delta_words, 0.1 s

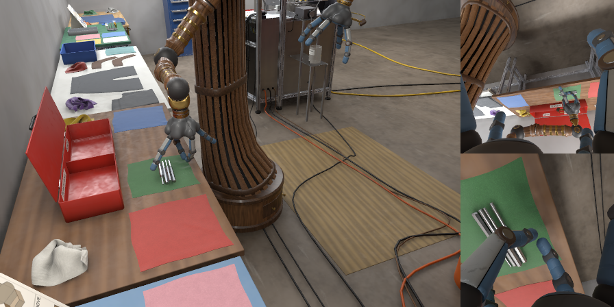R -199 692 1157, 0 100 0, 67 0 -74, 4, tips 0 -12 179, 144 0 159, 0 11 178, -145 0 158. L 373 358 1444, -34 94 -1, 69 25 -68, 195, tips 0 110 179, 146 0 157, 0 -110 179, -146 0 157. Base. Camera 1599, -2 51 86, 100 3 0

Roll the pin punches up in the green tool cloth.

R left 2 down 1 near 1 ccw 9 open 11t500496500i501500499m500505500r499500499 L right 0t500500500i500500501
